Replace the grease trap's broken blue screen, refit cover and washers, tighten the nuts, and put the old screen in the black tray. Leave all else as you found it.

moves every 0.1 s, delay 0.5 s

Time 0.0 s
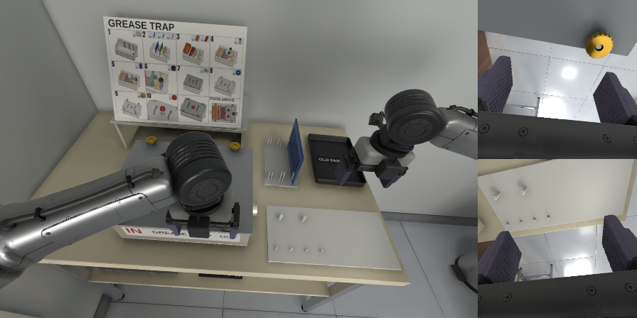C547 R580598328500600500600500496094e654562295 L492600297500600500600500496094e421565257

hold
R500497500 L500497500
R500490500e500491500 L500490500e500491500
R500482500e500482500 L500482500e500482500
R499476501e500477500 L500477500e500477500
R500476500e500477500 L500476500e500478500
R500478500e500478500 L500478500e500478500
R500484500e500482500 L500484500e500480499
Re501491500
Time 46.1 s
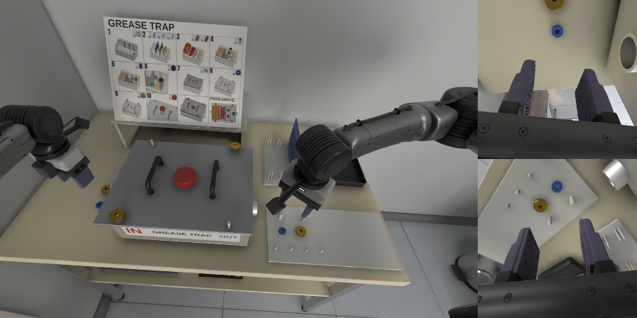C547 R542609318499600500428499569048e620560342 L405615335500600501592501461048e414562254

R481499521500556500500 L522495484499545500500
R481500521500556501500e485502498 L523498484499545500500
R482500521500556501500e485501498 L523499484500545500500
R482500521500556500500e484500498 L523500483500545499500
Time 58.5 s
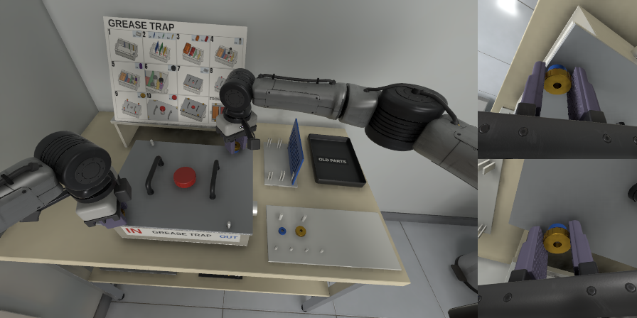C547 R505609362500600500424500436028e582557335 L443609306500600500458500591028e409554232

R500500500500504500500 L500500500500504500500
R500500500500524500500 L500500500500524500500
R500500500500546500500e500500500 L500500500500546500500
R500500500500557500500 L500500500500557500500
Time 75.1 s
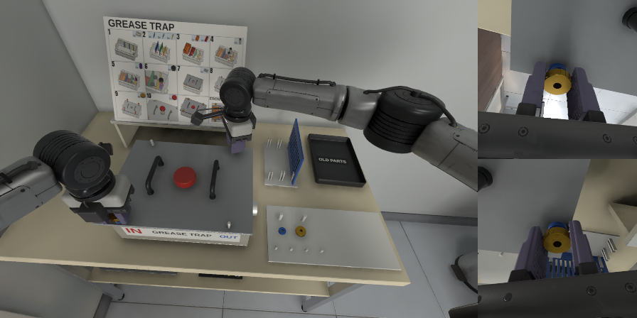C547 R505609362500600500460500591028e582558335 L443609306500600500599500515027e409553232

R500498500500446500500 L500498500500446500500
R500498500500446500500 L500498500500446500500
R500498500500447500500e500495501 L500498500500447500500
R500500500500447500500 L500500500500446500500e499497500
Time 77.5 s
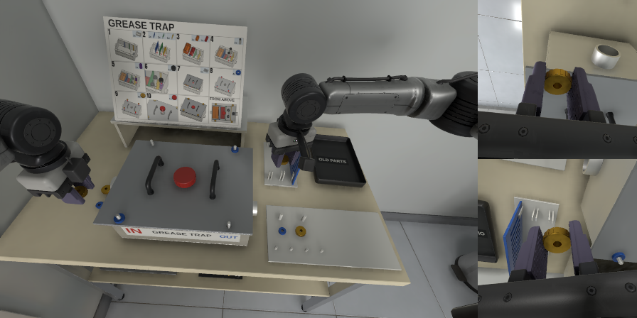C547 R539601342499600501403499478028e618553343 L422601315501600500516500599027e409552234

R547520473499545499500 L491542503500547500500
R536539479499544499500 L496548501500544500500
R520554488499541500500 L498550500501530501500
R508561494499538500500 L500551500501517500500e503513509
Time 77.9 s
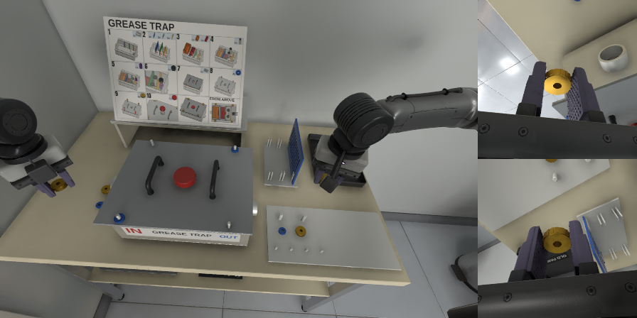C547 R562601328499600501410499544028e641553340 L408604321501600500576500565027e410554238

R502563499500533500500 L500550500500507500500
R500560500500528500500 L500546501
R500549500500518500500 L500537499
R500537500501508500500 L500526499
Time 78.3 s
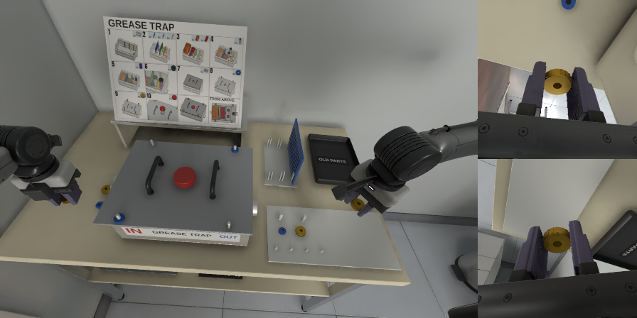C547 R580613317500600500456500590028e659560333 L404623322500600500600500506027e411559242

R499525500 L500516500
R500516500 L500511501
R500507500
L500502500
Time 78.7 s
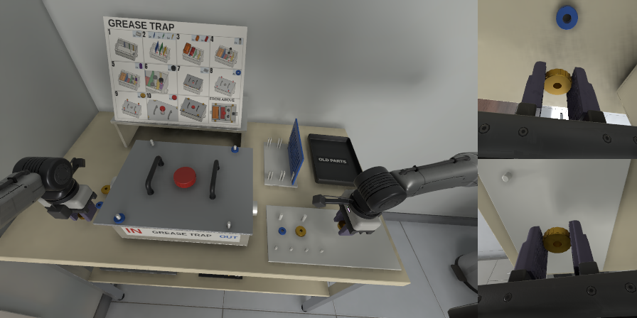C547 R581639316500600499500501600028e662578327 L404643322500600500600500496027e413566246

hold
hold
R500501500500500500516 L500500500500500500517
Re499497502
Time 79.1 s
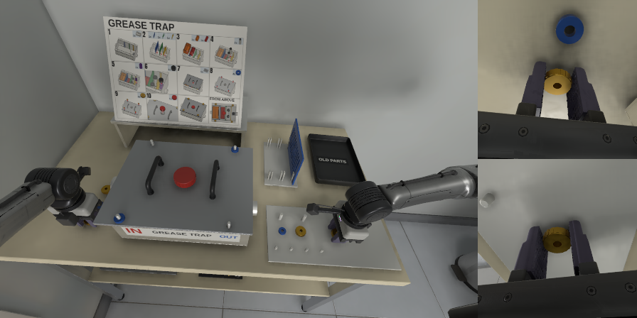C547 R581649316500600500504500600028e661585324 L404650322500600500600500496027e414570248

hold
hold
hold
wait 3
R500494500 L500497500
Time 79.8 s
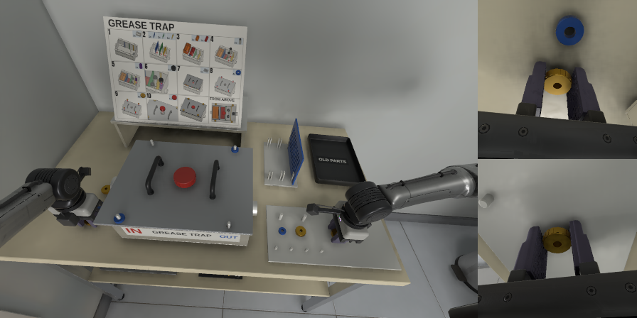C547 R581649316500600500504500600033e661584324 L404650322500600500600500496027e414570249

R500484500 L500492500
R500469501500500500492 L500482500
R500453501 L500470500
R500443500 L499461500500500500492
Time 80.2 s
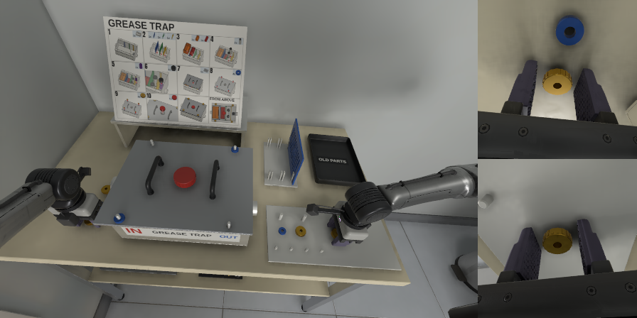C547 R581649316500600500504500600044e660584324 L404650322500600500600500496044e414570249

R500438500 L499456501
R497439502e497465512 L500454500
R492440505e491463514 L500453500
R479451512 L500453500
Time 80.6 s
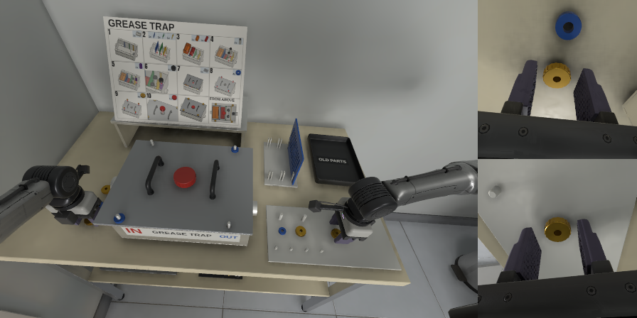C547 R581642316500600500503500600044e661581325 L404647322500600500600500496044e413568247

R462470521 L500453500
R449486528 L507457498
R445495531 L518465493
R445499531 L531476487
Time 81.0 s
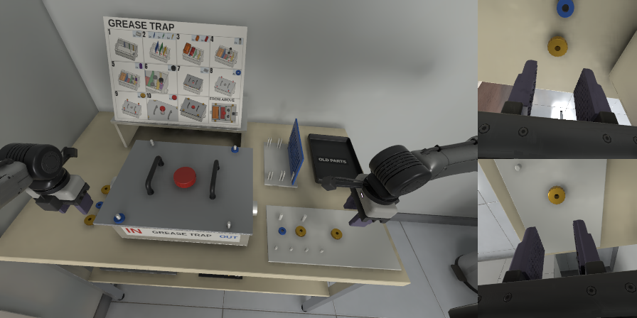C547 R581616316500600501504499600036e662568330 L404628322500600500600500496044e411561243

R446501531 L540487485
R445501532 L543495484
R444500533 L544499483
R445500532 L543500483
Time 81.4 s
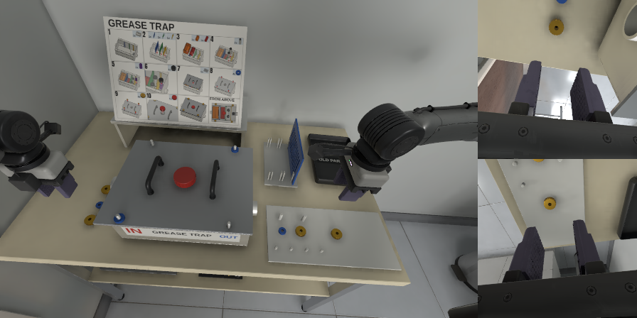C547 R567602325500600500504500600036e648560337 L405608322500600500600500496036e410556240

R445500532 L542501484e499495494
R446501532 L536503487
R447501531 L527504490
R454503526 L518508493
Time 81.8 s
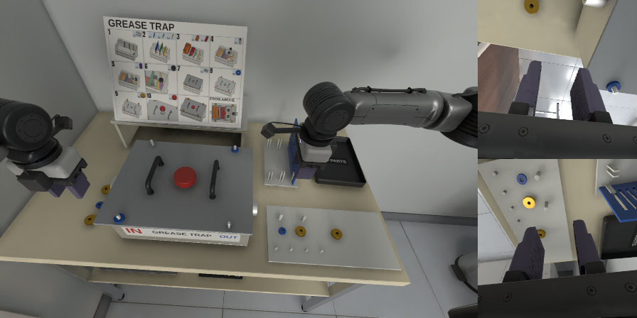C547 R544601339501600500504500600036e625559342 L421601315500600500600500496036e410553234

R467506519 L510512496
R480512513 L506516499
R492519507e490506494 L503517500
R498522502e496507498 L500515500
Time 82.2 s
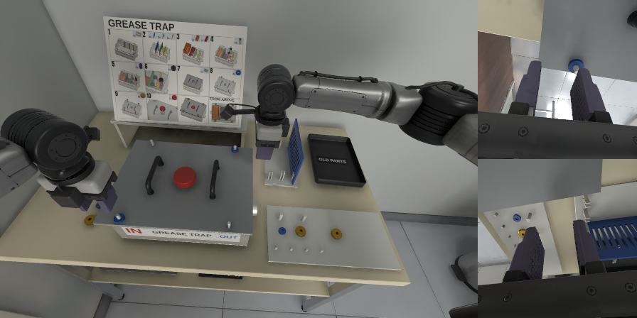C547 R521601353500600500503500600036e601558341 L438601308500600500600500496036e409552232

R500520501 L500513500
R500513500 L500509500
hold
hold
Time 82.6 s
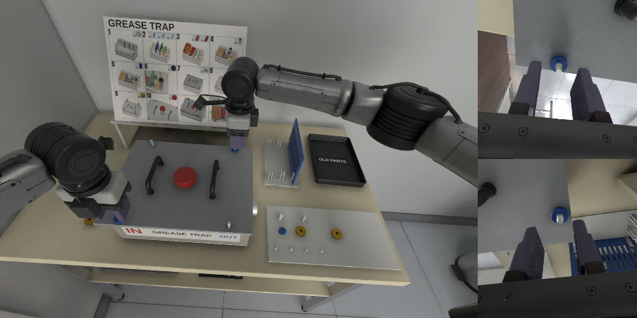C547 R506603362500600500503500600036e583557335 L443606306500600500600500496036e409553232

hold
R500502500 L499500500
R500502500500500500464 L499501500500500500464
hold
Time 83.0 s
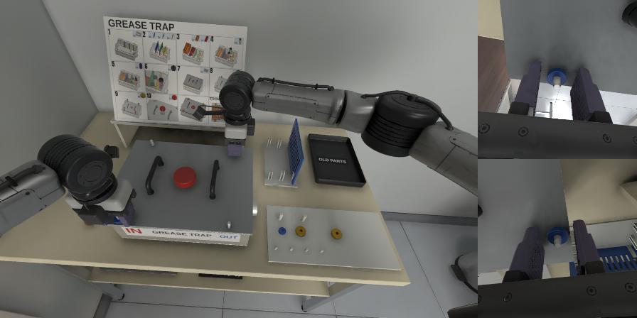C547 R505611362500600500503500600036e582560334 L443611306500600500600500496036e409554233

hold
hold
hold
hold
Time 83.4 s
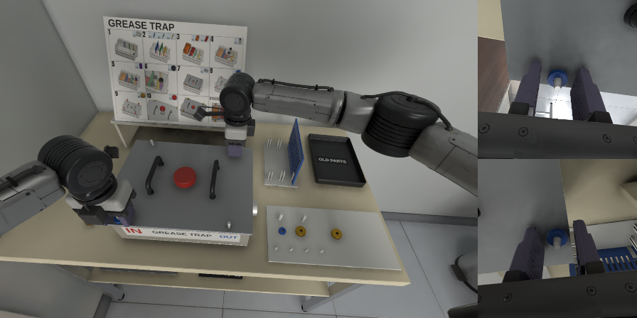C547 R505612362500600500504500600036e582561334 L443612306500600500600500496036e409554232

hold
hold
R501499500 L500499500
R501491500 L500494500
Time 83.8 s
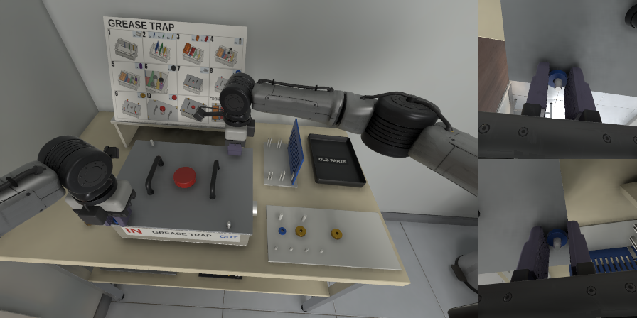C547 R505612362500600500504500600022e582561334 L443612306500600500600500496021e409554232

R501482500 L500487500
R505476497 L499481500
R513476492 L497478500
R528485481 L486482500
R542494471 L473489501
R551500465 L462495502
